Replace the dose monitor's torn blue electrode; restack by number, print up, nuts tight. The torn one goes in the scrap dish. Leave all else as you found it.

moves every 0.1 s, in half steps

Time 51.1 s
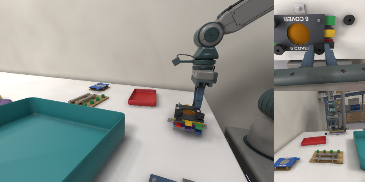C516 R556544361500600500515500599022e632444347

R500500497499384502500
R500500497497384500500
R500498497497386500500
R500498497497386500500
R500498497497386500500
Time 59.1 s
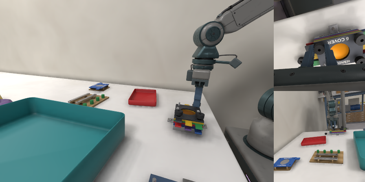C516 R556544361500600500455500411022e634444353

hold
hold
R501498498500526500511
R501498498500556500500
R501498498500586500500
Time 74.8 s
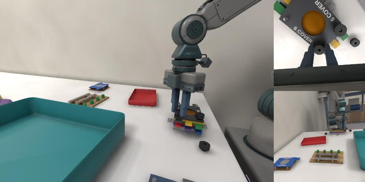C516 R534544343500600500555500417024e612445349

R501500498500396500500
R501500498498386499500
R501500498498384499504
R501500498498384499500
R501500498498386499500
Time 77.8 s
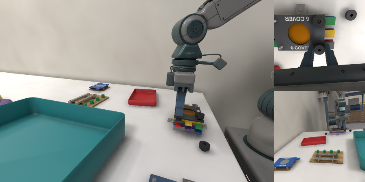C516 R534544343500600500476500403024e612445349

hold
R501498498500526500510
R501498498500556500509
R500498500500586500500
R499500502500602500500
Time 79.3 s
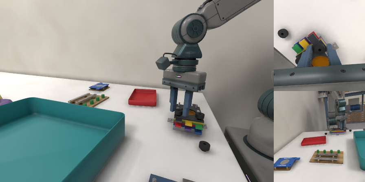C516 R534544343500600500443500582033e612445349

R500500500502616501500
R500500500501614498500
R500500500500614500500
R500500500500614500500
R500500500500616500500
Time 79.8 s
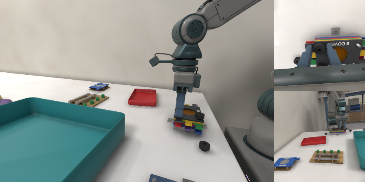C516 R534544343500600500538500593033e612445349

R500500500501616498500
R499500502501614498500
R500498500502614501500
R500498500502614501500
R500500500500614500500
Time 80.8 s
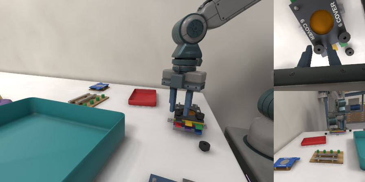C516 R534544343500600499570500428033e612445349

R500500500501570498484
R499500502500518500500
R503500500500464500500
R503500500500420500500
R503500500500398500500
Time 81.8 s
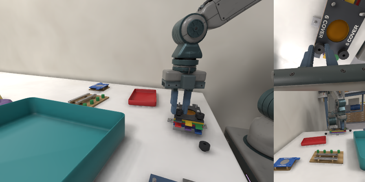C516 R534544343500600500599500515024e612445349

R500500500498384499500
R500500500498384499500
R500500500500384500500
R500500500500386500500
R500500500500386500500
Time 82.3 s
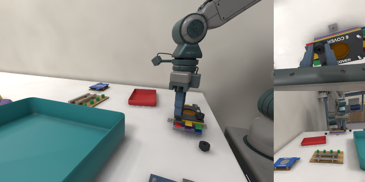C516 R534543343500600500541500591024e612445349

R500500500497386500500
R500500500497384500500
R500500500498384499500
R498500499500386500500
R498500499499386502500
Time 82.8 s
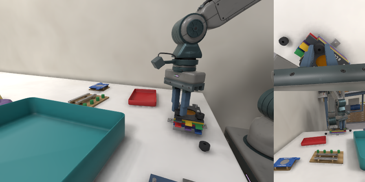C516 R534543344500600500446500584024e612445349

R498500499497386500500
R500500497497384500500
R500500497500384500500
R500498497500386500500
R501498498498386499500
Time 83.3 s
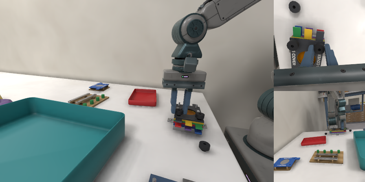C516 R534543344500600500400500501024e612445349

R501498498497384500500
R501498498498384499500
R501498498500386500500
R501498498500388500500
R501498498498404499500
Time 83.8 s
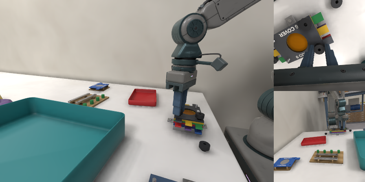C516 R534543344500600500444500417024e612445349

R501498498498424499500
R501498498498456499500
hold
hold
hold
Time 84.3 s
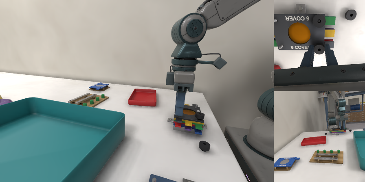C516 R534543344500600500476500403024e612445349

R501500498500526500510
R501500498500556500509
R501498498500586500500
R500498500500602500500
R500500500500612500500
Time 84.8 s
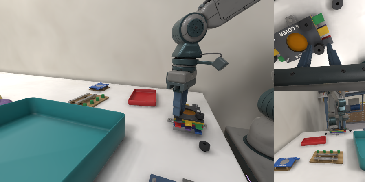C516 R534543343500600500432500427033e612445349

R500500500500614500500
R502500501500616500500
R500500500500616500500
R500500500501614498500
R500500500501614498500
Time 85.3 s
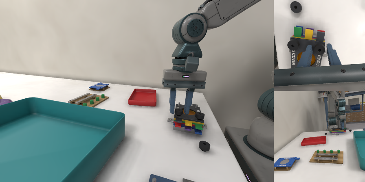C516 R534543343500600500402500517033e612445349

R500500500501614498500
R500500500502616501500
R500500500502616501500
R502500501500612500500
R500500500500596500500
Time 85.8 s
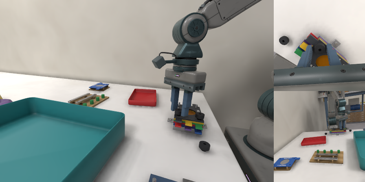C516 R534543343500600500460500592033e613445349

R499500502500570500484
R500500500500518500500
R500500500500464500500
R500498500500420500500
R500498500498398499500
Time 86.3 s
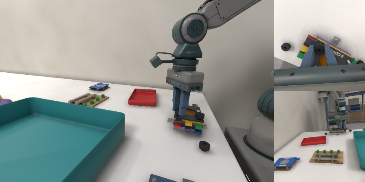C516 R534543343500600500471500596023e613445349

R500498500498388499500
R500498500500386500500
R501498498499384502500
R501498498497384500500
R501498498498384499500
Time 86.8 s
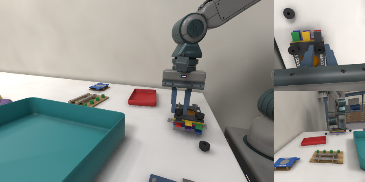C516 R534543344500600500402500521023e613445349

R501498498500386500500
R501498498500386500500
R501496498498384499500
R500496500498384499500
R500496500498388499500
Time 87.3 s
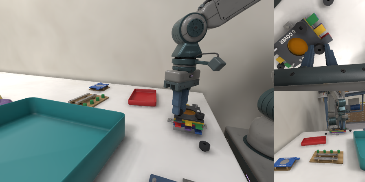C516 R534543343500600500429500429022e613445349

R500498500500404500500
R500500500499426502500
R500500500499456502500
hold
hold
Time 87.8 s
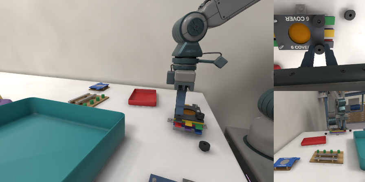C516 R534543343500600500477500403022e613445349

hold
R500488500500518500500
R500478500500540500500
R500474500500570500500
R500480497501594498500
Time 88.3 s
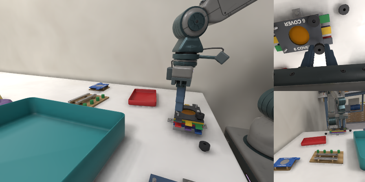C516 R534540343499600500460500409022e614445349

R499488486501608498500
R495496469501610498500
R493502444500610500500
R491506426500610500500
R492520424500612500500
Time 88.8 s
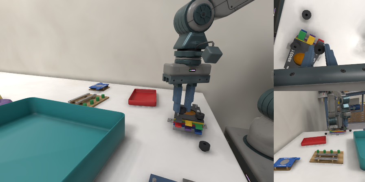C516 R533538333500600500401500486022e613445348

R491538437500612500500
R494554461500612500500
R497560479500612500500
R500556494500612500500
R500546500500608500500
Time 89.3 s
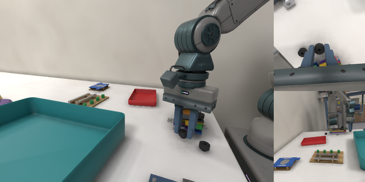C516 R532551324500600500432500574022e604446346

R502530501502586501500
R500518500500560500500
R500508500500532500500
R500504500500512500516
hold
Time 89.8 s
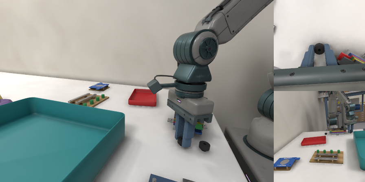C516 R532555324500600500473500596027e601447346

hold
hold
hold
hold
R499486502500522500500
R500470503500546500500
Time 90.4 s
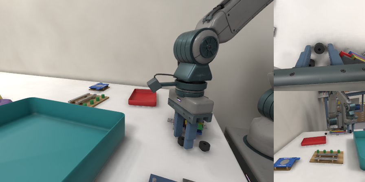C516 R532554324500600500482500598038e602447346

R503446503500580500500
R508434507501604498500
R517434514501618498500
R529450525500622500500
R542472537500622500500
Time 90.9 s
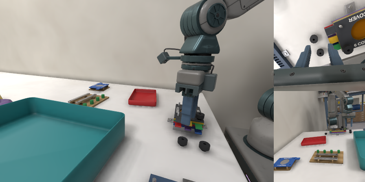C516 R536540328500600500568500574038e612445347

R551488545501622498500
R553498546501622498500
R548500542503622500500
R538500533502622501500
R526502522500622500500
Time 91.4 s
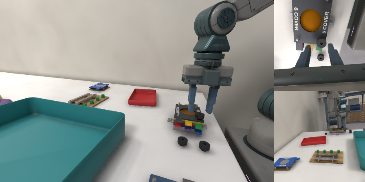C516 R547539338499600500597500477038e626444348

R514512512500622500500
R505522504501618498500
R500524500501596498500
R500522500500570500500
R502512501500538500500
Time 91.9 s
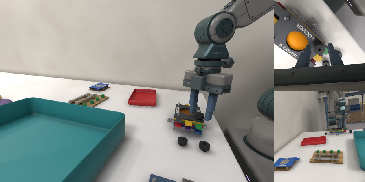C516 R549544339500600500550500413038e626444347

R500506500
hold
hold
hold
R500498500500500500472
hold
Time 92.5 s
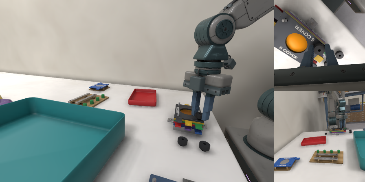C516 R548544339500600500548500412024e625444347

hold
hold
R500500500500486500500
R500500500500462500500
R500500500500432500500
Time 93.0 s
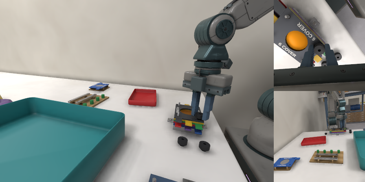C516 R548544339500600500561500421024e625444347

R500500500500406500500
R500500500499390502500
R500500500497386500500
R500500500498386499500
R500498500498386499500
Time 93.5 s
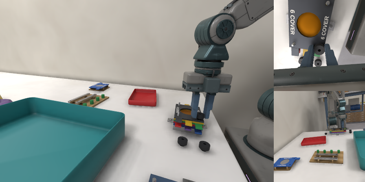C516 R548544339500600500600500503024e625444348

R500498500498384499500
R500498500498384499500
R500498500498384499504
R500498500498386499500
R500498500498386499500
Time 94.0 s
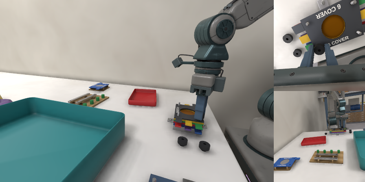C516 R548544339500600500552500585024e625444348

R500498500500386500500
R500498500500384500500
R500498500498384499500
R500498500498386499500e499500510
R500498500497386500500
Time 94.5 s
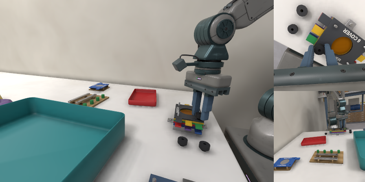C516 R548544339500600501457500590024e625444349

R500498500497386500500
R500498500497386500500
R500498500500384500500
R500498500498384499500
R500498500498386499500
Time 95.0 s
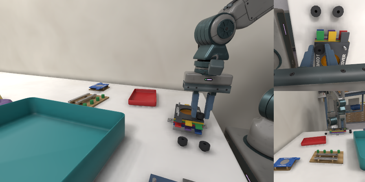C516 R548544339500600500401500513024e625444350

R500498500498386499500
R500498500497386500500
R500498500497384500500
R500498500500384500500
R500498500500384500500
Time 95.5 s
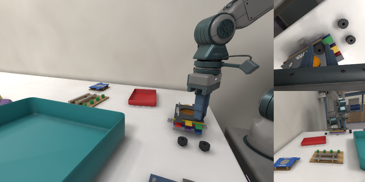C516 R548544339500600500435500424024e625444351

R500498500499396502500
R500498500499414502500
R500498500500442500500
R500498500500470500500
hold
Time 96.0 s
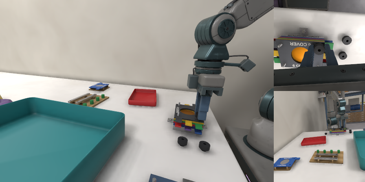C516 R548544339500600500484500401024e625444351

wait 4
R499498502
hold
hold
R499496502500526500510
R499496502500554500509
R499496502500584500500
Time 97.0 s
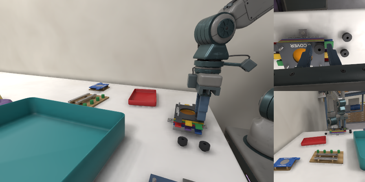C516 R548544339500600500467500406033e625444351

R500500500500602500500
R500502500500612500500
R501502498500614500500
R500500500501616498500
R500500500501616498500
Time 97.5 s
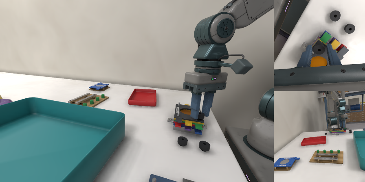C516 R548544339500600500404500471033e625444351

R500500500503614500500
R502500501502614501500
R500498500500614500500
R500500500500614500500
R500500500501614498500
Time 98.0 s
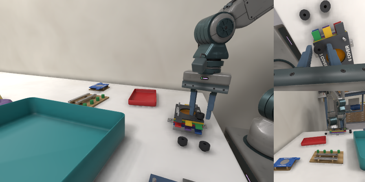C516 R548544339500600500423500564033e625444350

R500500500501616498500
R500500500500616500500
R500500500502614501500
R500500500502614501500
R500500500500614500500
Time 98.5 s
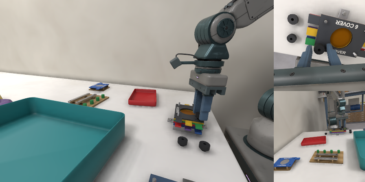C516 R548544339500600500511500599033e625444349

R500500500500616500500
R502500501500614500500
R500500500501614498500
R500500500500614500500
R500500500500616500500
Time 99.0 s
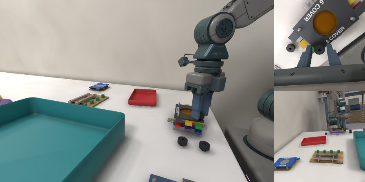C516 R548544339500600500584500554033e625444348

R500498500502616501500
R500500500501614498500
R500500500501614498500
R500500500500614500500
R500498500502612501500
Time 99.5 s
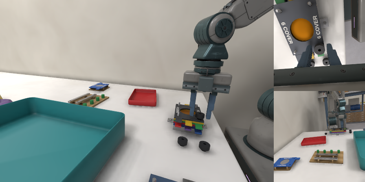C516 R548544339500600500586500450033e625444347

R500500500502596501500
R500500500500570500483
R500500500500518500500
R500500500500466500500
R500500500500420500500
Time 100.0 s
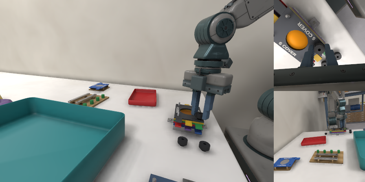C516 R548544339500600500562500421024e626444347

R500500500500398500500
R500500500498388499504
R499500502498386499500
R499500502498384499500e498500511
R499500502498384499500
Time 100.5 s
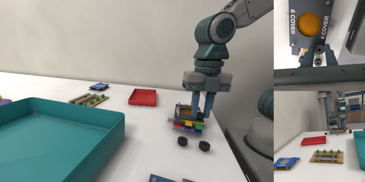C516 R548544339500600500600500503024e626444348

R499500502498384499500
R499500502498386499500
R499500502499386502500
R499500502499386502500
R499500502500386500500
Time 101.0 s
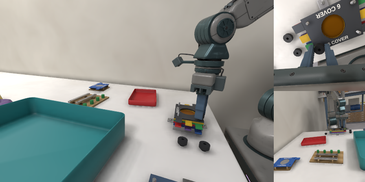C516 R548544339500600500552500585024e626444349

R499498502500386500500
R499498502498384499500
R499498502498384499500
R499498502499386502500
R499498502499386502500
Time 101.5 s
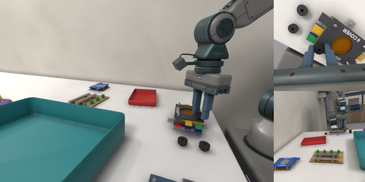C516 R548544339500600500457500590024e625444350

R500498500499386502500
R500498500498384499500
R500498500498384499500
R500498500498384499500
R500498500497386500500
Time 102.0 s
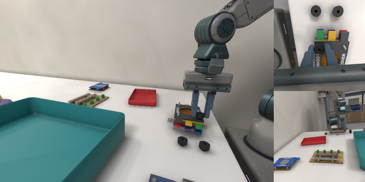C516 R548544339500600500401500513024e625444351

R500498500497386500500
R500498500500386500500
R500498500500384500500
R500498500500384500500
R500498500498388499500
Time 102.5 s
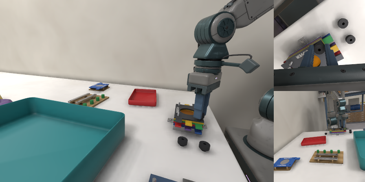C516 R548544339500600500435500424024e625444351

R500498500498404499500
R500498500497426500500
R500498500499458502500
hold
R500498500500496500500
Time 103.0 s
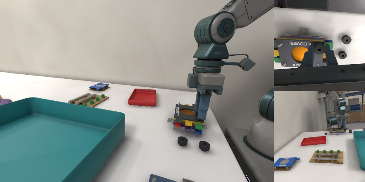C516 R548544339500600500483500401024e625444352

hold
hold
hold
R500498500500526500510
R500498500500554500509
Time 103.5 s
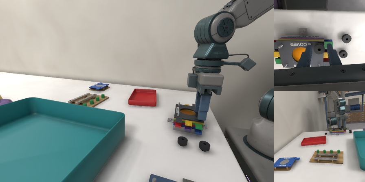C516 R548543339500600500473500404034e625444351

R500500500500584500500
R500502500501602498500
R500500503503612500500
R500500500503614500500
R502500501502616501500
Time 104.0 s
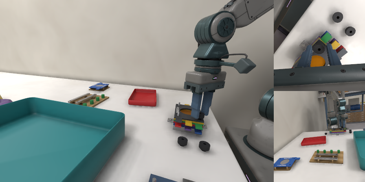C516 R548543339500600500408500461033e625444351

R500500500500616500500
R500500500500614500500
R500500500500614500500
R500500500500614500500
R500500500500616500500
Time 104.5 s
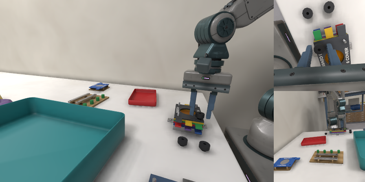C516 R548543339500600500417500556033e626444350

R500500500501616498500
R500500500501614498500
R500500500501614498500
R500500500502614501500
R500500500502616501500
